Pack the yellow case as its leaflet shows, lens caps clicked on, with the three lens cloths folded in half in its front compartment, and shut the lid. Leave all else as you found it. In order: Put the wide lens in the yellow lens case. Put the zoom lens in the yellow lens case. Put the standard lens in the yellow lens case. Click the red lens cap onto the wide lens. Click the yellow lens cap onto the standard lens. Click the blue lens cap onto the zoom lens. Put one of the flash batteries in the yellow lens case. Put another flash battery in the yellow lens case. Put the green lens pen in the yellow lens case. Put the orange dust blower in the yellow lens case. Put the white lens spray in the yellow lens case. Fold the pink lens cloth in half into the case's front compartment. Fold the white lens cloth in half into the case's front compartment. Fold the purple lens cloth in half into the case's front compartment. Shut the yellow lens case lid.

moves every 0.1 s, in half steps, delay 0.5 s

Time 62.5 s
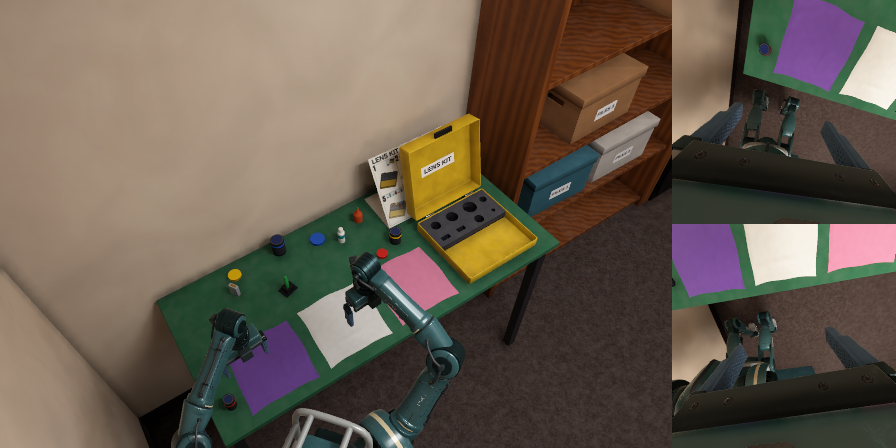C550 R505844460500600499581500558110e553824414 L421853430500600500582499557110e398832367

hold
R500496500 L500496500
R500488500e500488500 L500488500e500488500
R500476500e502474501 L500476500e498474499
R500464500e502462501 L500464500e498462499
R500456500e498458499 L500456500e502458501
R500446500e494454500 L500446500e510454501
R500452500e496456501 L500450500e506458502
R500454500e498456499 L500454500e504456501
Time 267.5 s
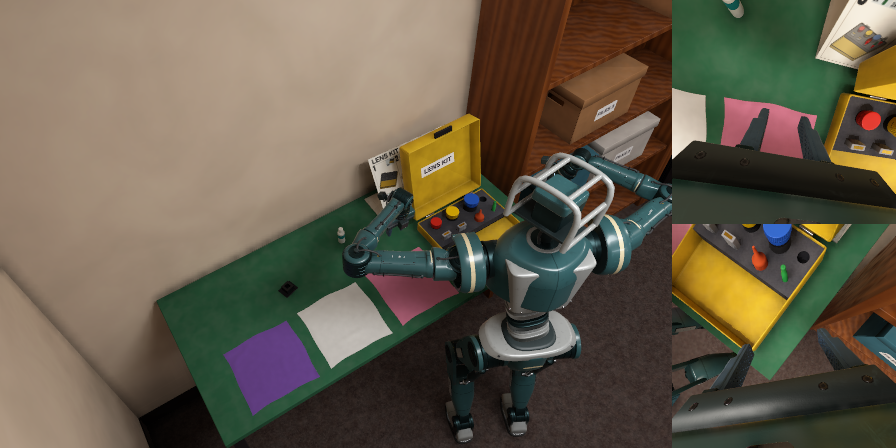C550 R668896611457590507516500599090e751851561 L530900581490598517586500550042e498843506

L415506527501486503500
L422512527499488502500e504492525
L432518526500490500500e503492528
L449526525e503496528
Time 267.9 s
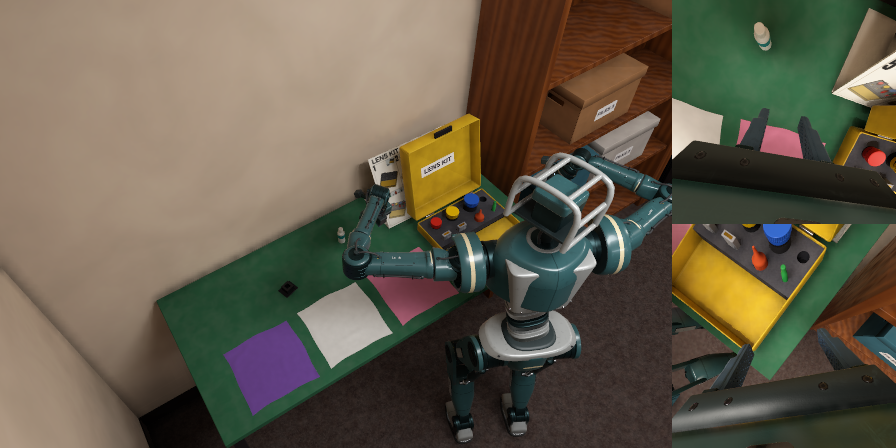C550 R668896611457590507516500599090e751851561 L510901586489598515581500559042e498844505

L462534525501498503500e504500531
L471536524
L479530520
L485520514
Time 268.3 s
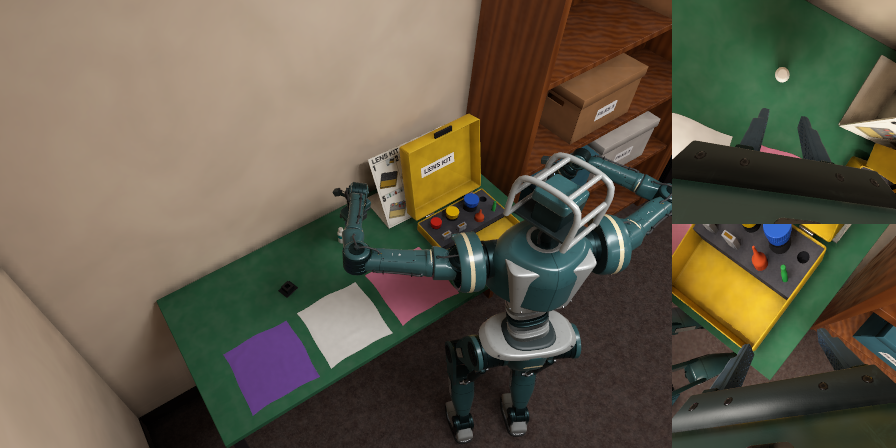C550 R668896611457590507516500599090e751851561 L495903592487598514575500566042e498843509

L491512508
hold
hold
hold
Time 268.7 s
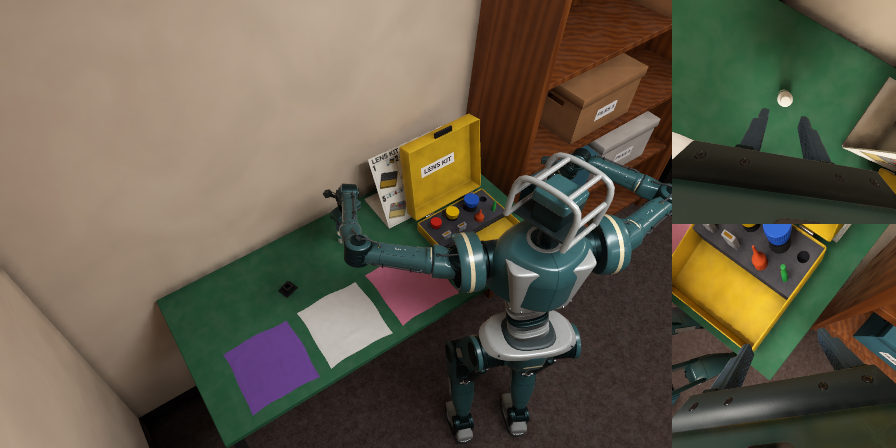C550 R668897611457590507516500599090e751851561 L485911598486598514573501568042e499843515

L500506500500500500497
L497512501500500500495
L496520505
L496526507
L496528507
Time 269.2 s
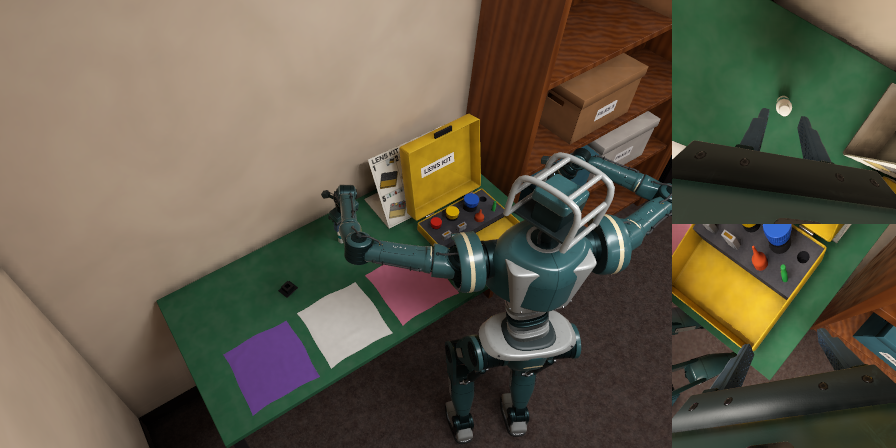C550 R668896611457590507516500599090e751851561 L483913599486598514573501568042e500843518

L496528505
L497522503501500498500
L497514501501500498497
L499506502
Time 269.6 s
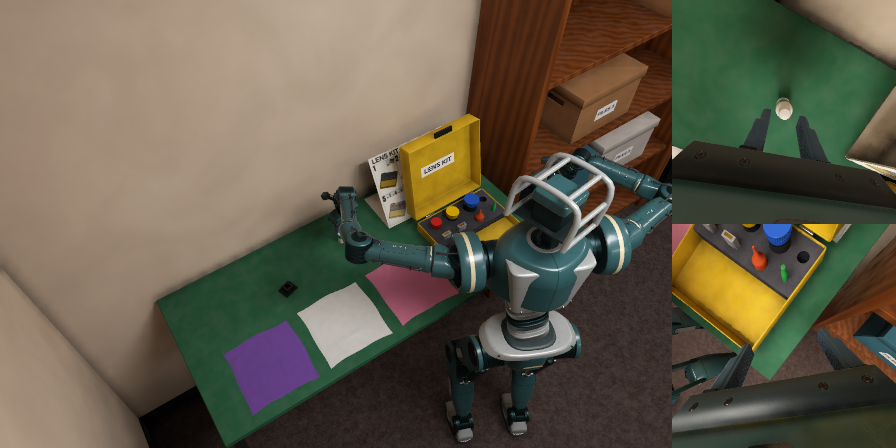C550 R668896611457590507516500599090e751851561 L483916600486598514573500568037e500844519

hold
hold
hold
hold
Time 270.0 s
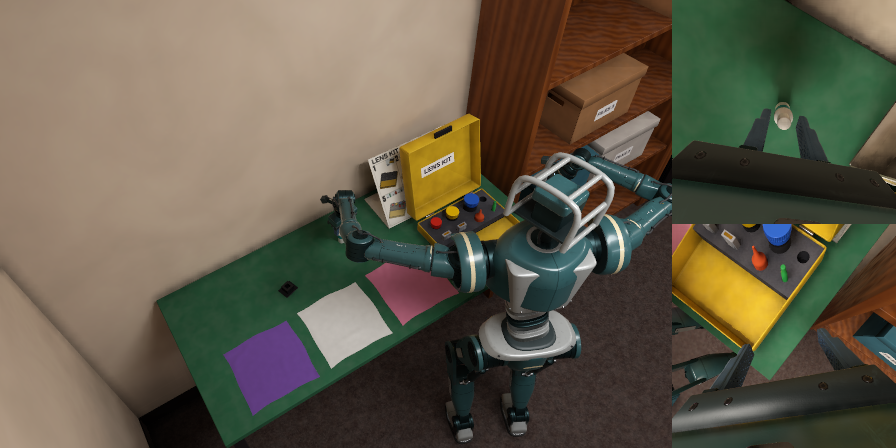C550 R668896611457590507516500599090e751851561 L482922601487598514573500568037e501845521

hold
L500500500500500500495
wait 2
L500500500500500500495
hold
L500500500500500500495
hold
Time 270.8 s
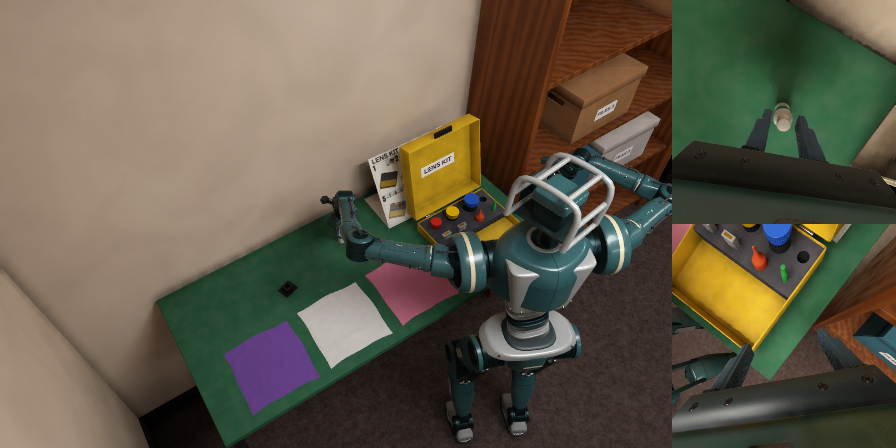C550 R668896611457590507516500599090e751851561 L482922601487598515573500568033e501846522

L500500500500500500495
hold
hold
hold
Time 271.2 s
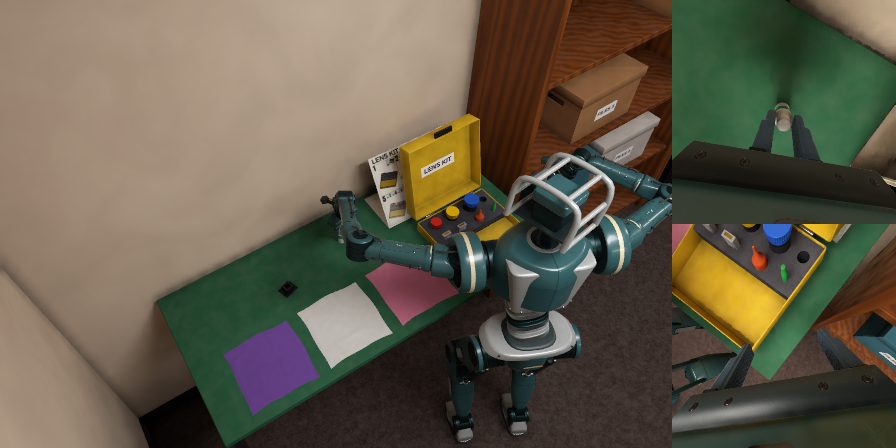C550 R668896611457590507516500599090e751851561 L482922601487598515573500568024e501846522

L500500500500500500495
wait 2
L500496500
L500488500
L501470498
L506452496
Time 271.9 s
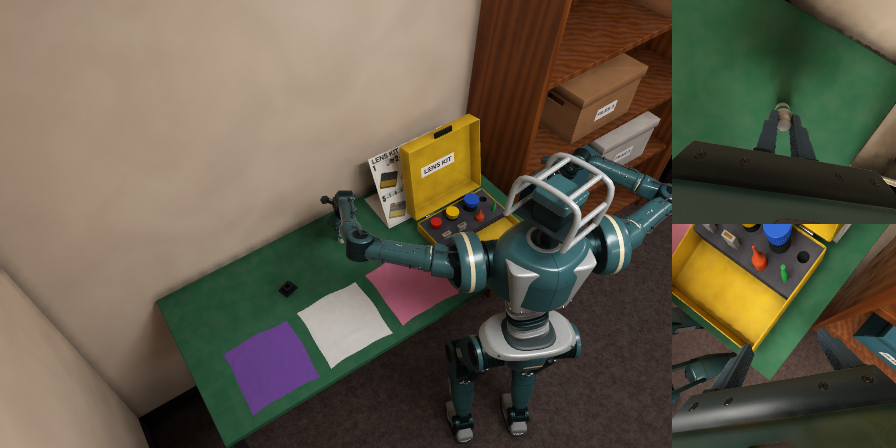C550 R668896611457590507516500599090e751851561 L482922601487598515573500568017e501846522

L513442492
L522440484
L535438476
L550442470
L559444467
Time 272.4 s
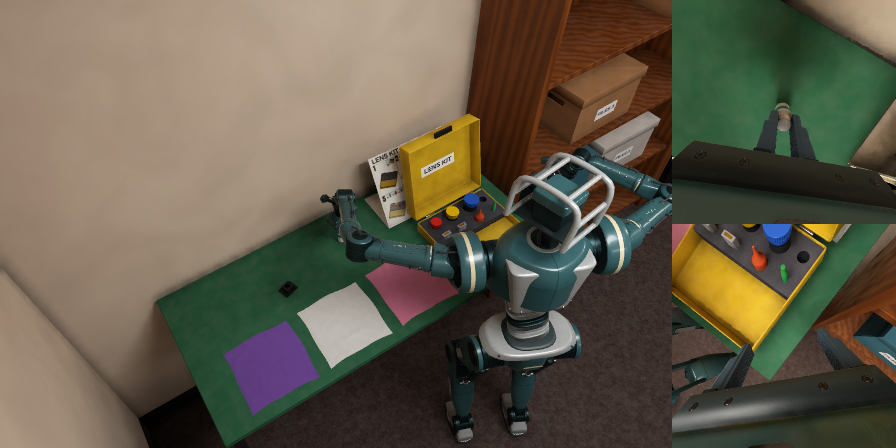C550 R668896611457590507516500599090e751851561 L482919601487598515573500568017e501845521

L566452467498504499500
L573464470498510499500
L580478474500514500500
L587488478500516500500
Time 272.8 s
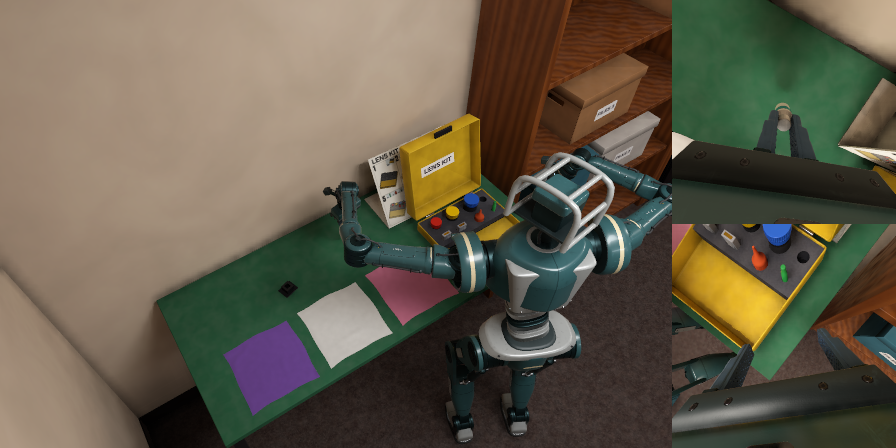C550 R668896611457590507516500599090e751851561 L487906597487598515573500568017e499843514

L590492482499520497500
L592494482499522497500
L592496482500520500500e503490511
L592496482500520500500e503488518
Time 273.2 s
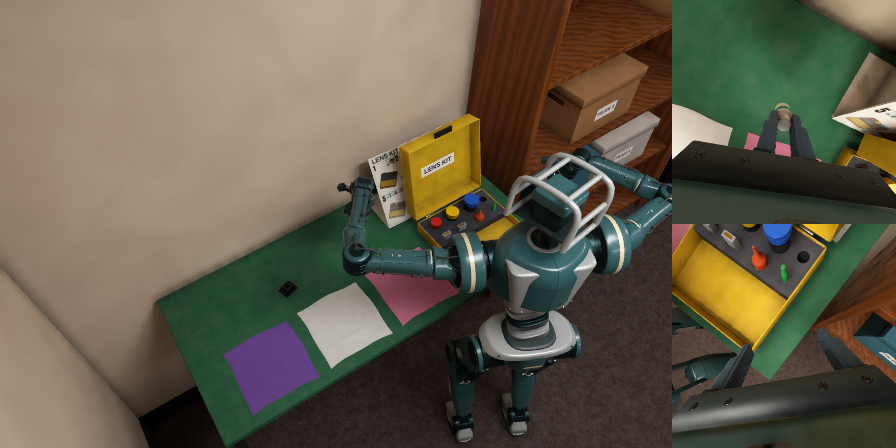C550 R668896611457590507516500599090e751851561 L501895590487598515576500565017e498843507

L590494482498520499500e503486524
L590494482498520499500
L589494485500520500500
L590494490501520498500
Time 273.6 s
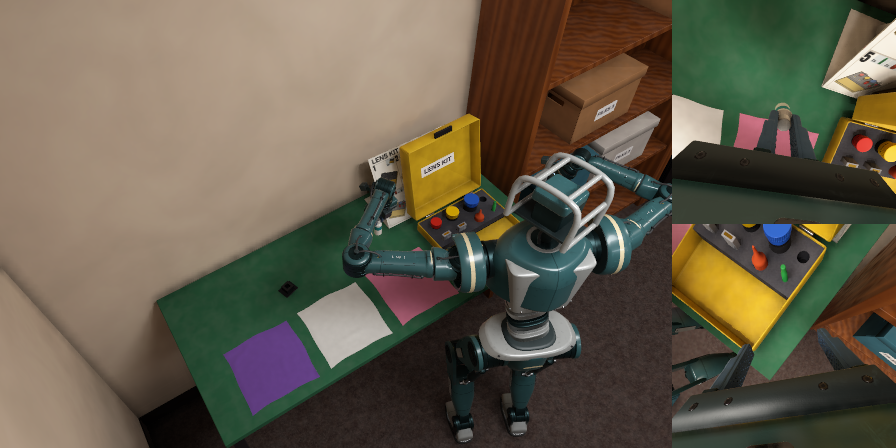C550 R668896611457590507516500599090e751851561 L520893586489598517584500554017e498843506

L587494499501520498500
L583498517500518500500
L582500533500516500500e534472589
L580500545500516500500e541472592
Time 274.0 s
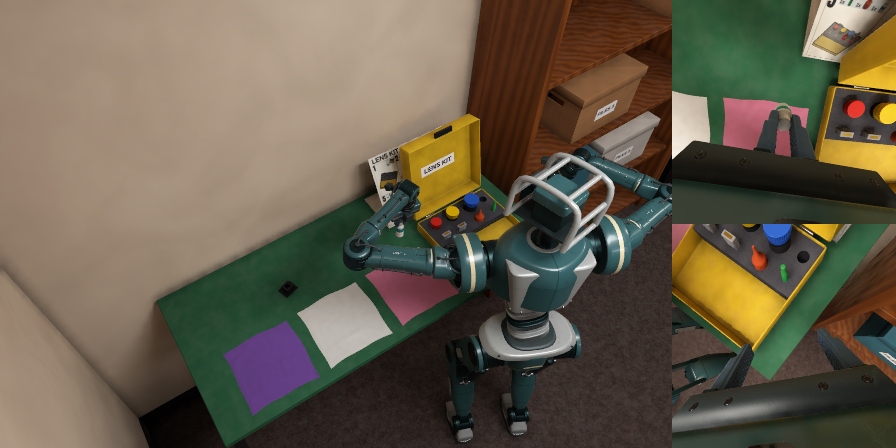C550 R668897611457590507516500599090e751851561 L538892582491598518590501543017e499840511

L578498549500516500500e545476587
L578500549501516498500
L578498549501516498500
L580498550500516500500
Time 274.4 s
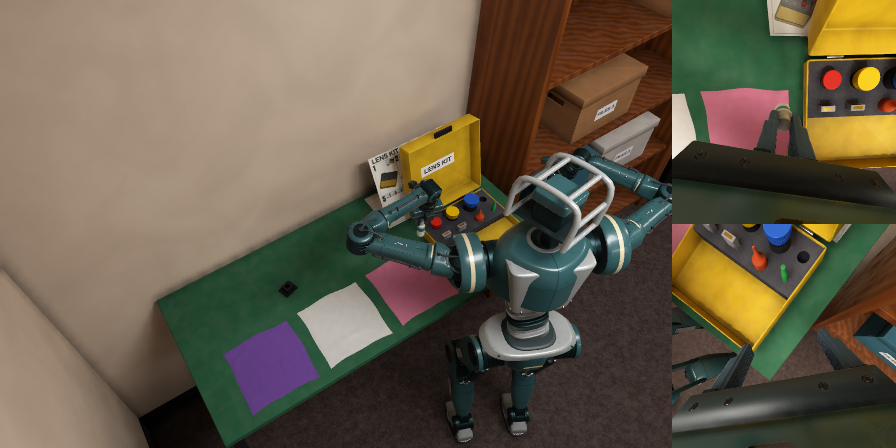C550 R668896611457590507516500599090e751851561 L559891581494598520596500527017e502836525

L578500549500514500500
L578500549501514498500e565490559
L578500549501516498500
L578498549502516501500
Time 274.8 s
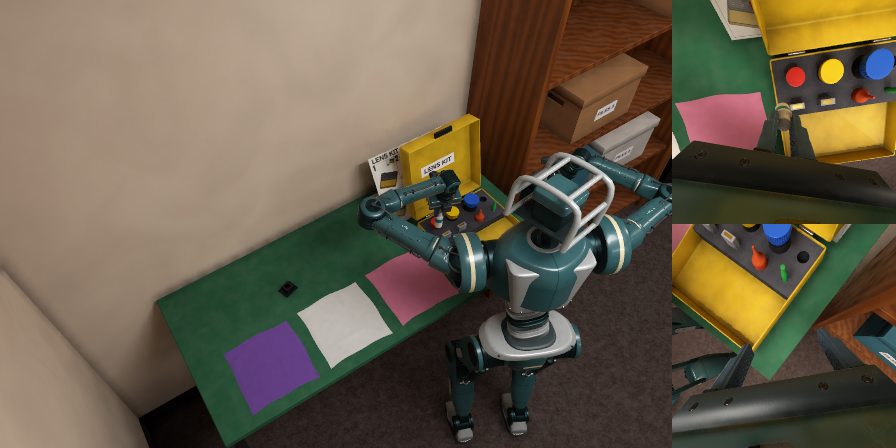C550 R668896611457590507516500599090e751851561 L577891591497598519599500516017e513831544

L578500549502514501500
L575502554501512498500
L569504559501512498500
L556506565
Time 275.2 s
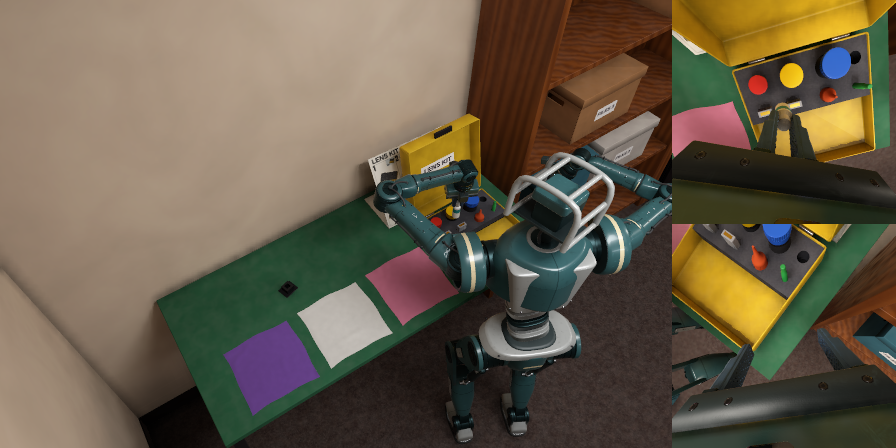C550 R668897611457590507516500599090e751851561 L594891602499598519600500504017e527829559

L547510575502504501500e573512528
L542516577e574516525
L535520573e568520518
L525532557e553524511
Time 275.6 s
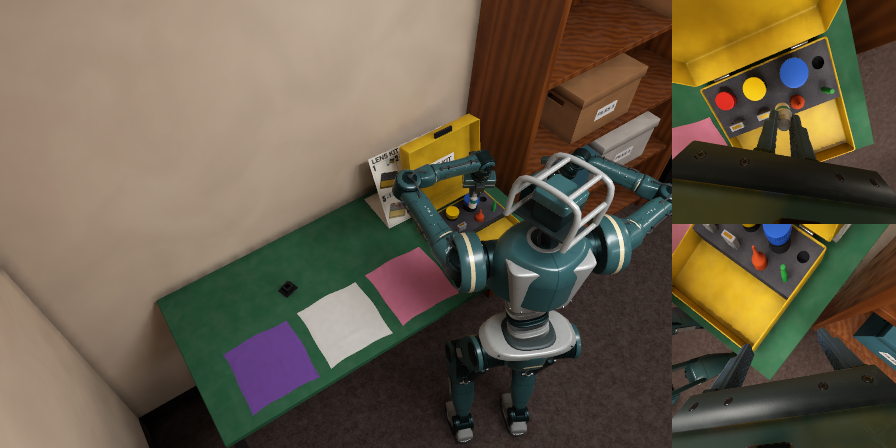C550 R668896611457590507516500599090e751851561 L612891613501598519600500494017e543830570

L514542540
L506548525
L501546517
L497542508
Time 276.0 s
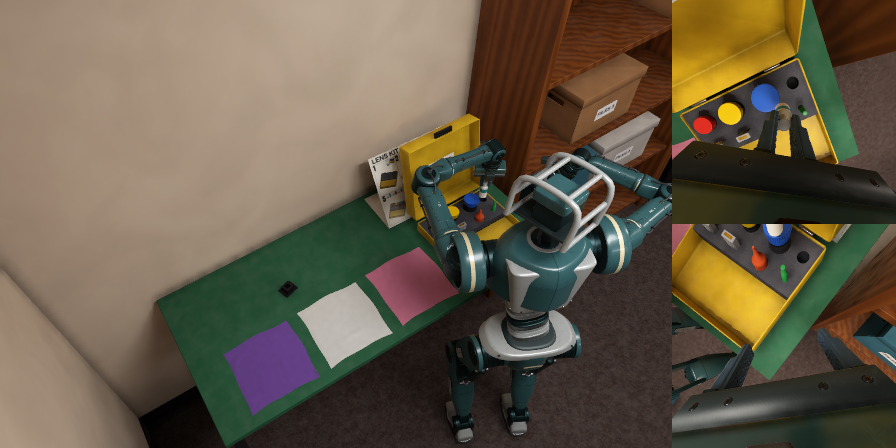C550 R668896611457590507516500599090e751851561 L623894628502598519599500490017e559833576

L499536502
L500522500
L500512500
hold
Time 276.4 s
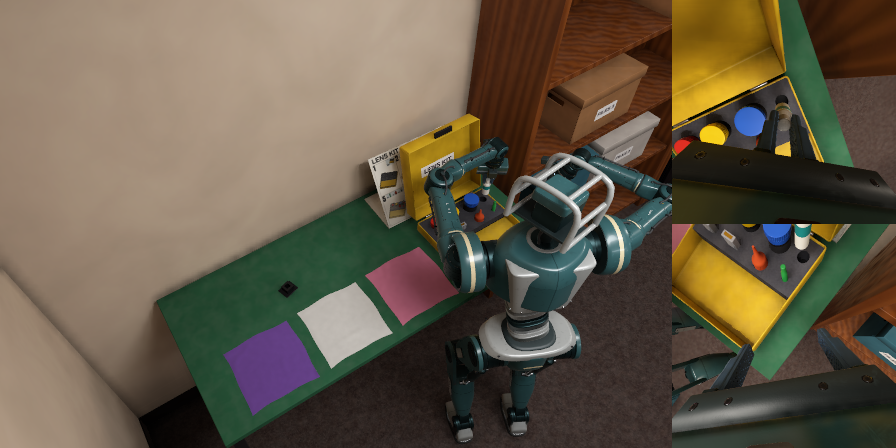C550 R668896611457590507516500599090e751851561 L628902637502598519599500490017e568839579

hold
hold
L500500500
L499502502
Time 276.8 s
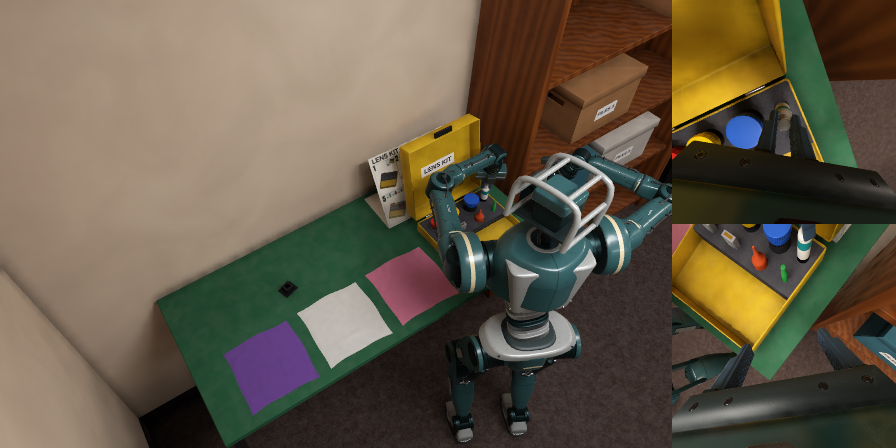C550 R668896611457590507516500599090e751851561 L628910638502598520599500490017e569844579

L499506502498500499500
L499508502
L497506501498500499500
L497504501
hold
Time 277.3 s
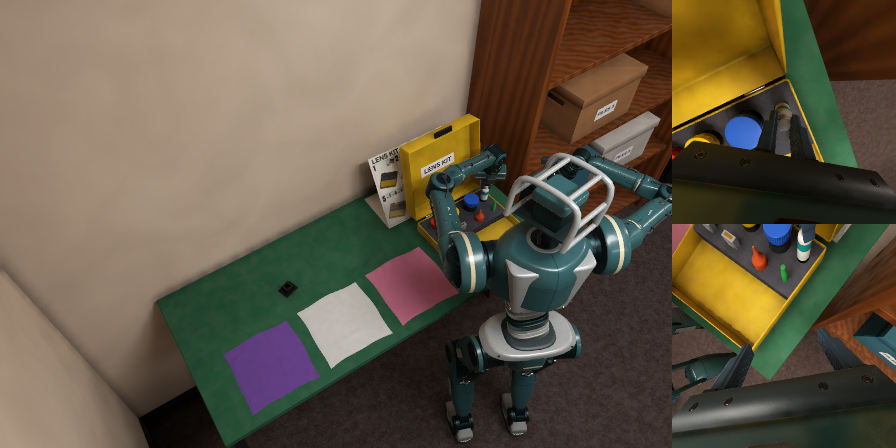C550 R668896611457590507516500599090e751851561 L627910638502598520599500490017e569844579

hold
hold
L500502500
L500504500
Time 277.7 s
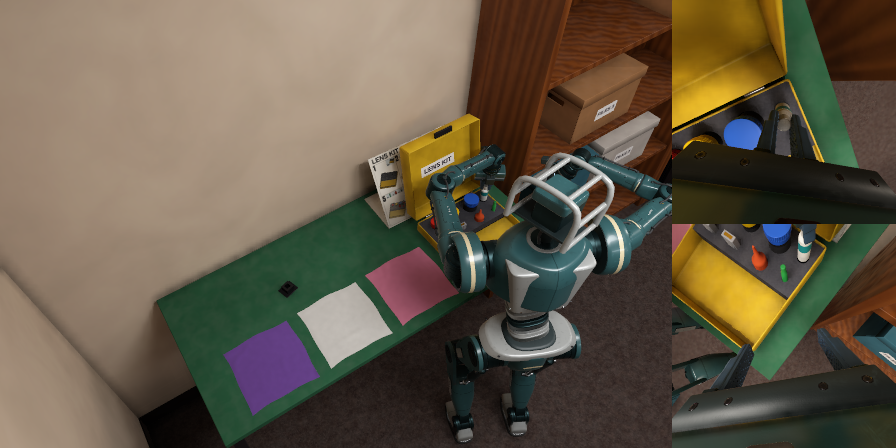C550 R668896611457590507516500599090e751851561 L627912638502598518599499490017e570845579

L500506500
L500508500
L500510500
L500512500
L500514500
L500518500
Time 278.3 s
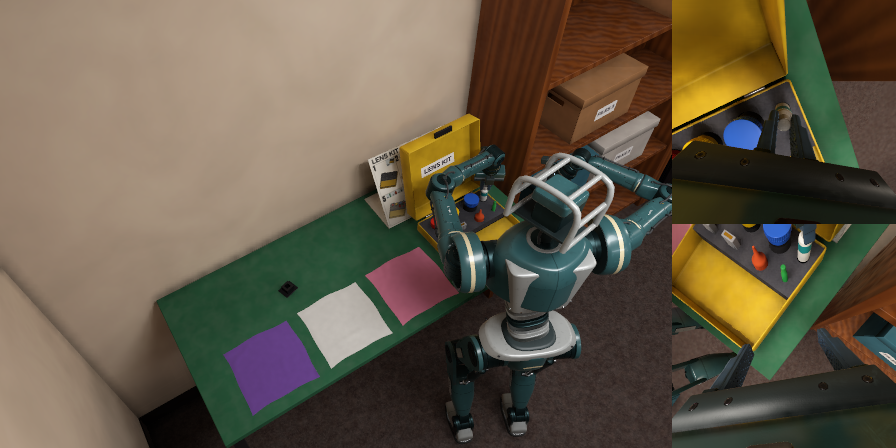C550 R668896611457590507516500599090e751851561 L627912638502598518599499490017e570846579

L500520500
L500520500
L500514500
L500508500
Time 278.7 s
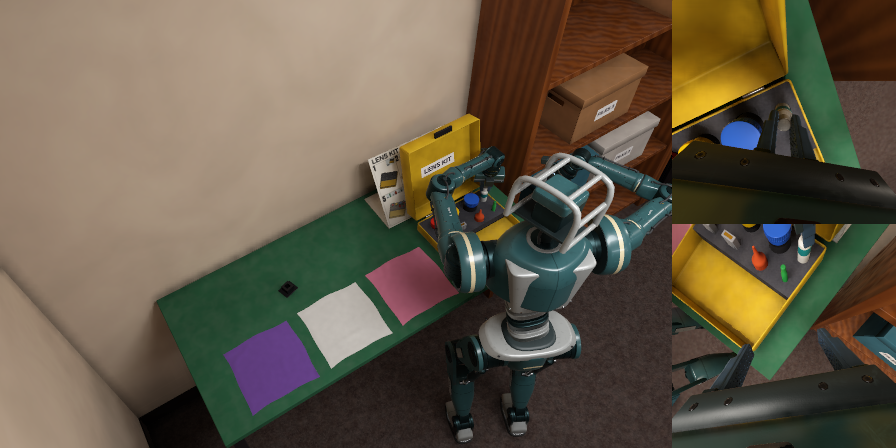C550 R668896611457590507516500599090e751851561 L627915638502598518599499490017e570847579

L500504500
hold
hold
L498502499500500500516
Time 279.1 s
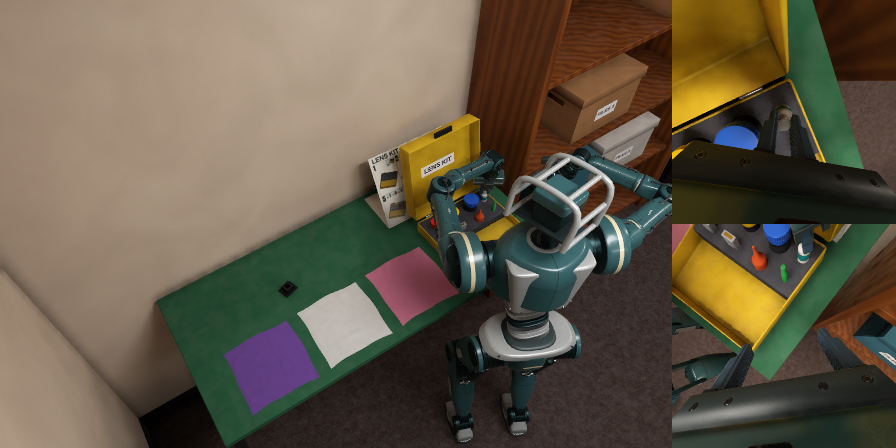C550 R668896611457590507516500599090e751851561 L627919638502598518599499490017e571849579

Le502490501
hold
L502498501
hold
hold
